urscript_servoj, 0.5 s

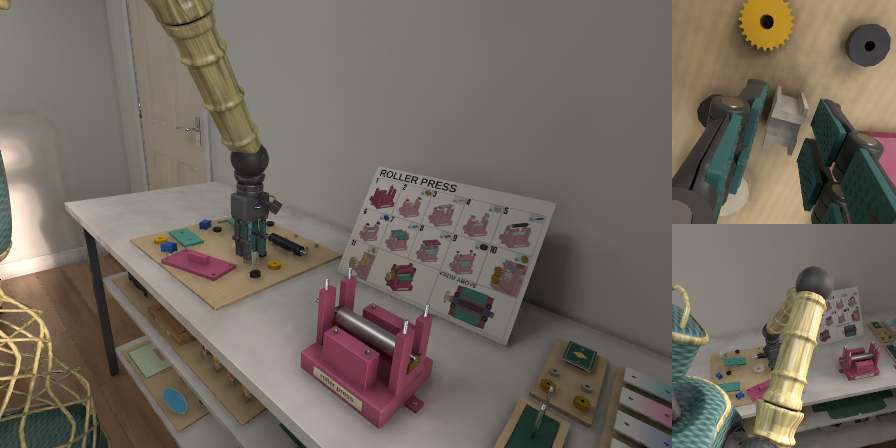R joints 127 4 29 105 -46 -37 111, 694 -7 52, -1 0 -100, -82 -57 1, 33. Torso joints 618. Base. Camera 634 -856 442, 30 89 -35, 95 -29 7
servoj([2.2219, 0.0779, 0.5130, 1.8355, -0.8106, -0.6418, 1.9406])
rq_move(179)
set_torso([0.618])
set_base([0.000, 0.000, 0.0000])

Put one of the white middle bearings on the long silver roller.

servoj([2.2144, 0.0714, 0.5060, 1.8350, -0.8127, -0.6287, 1.9431])
rq_move(236)
set_base([0.000, 0.000, 0.0004])
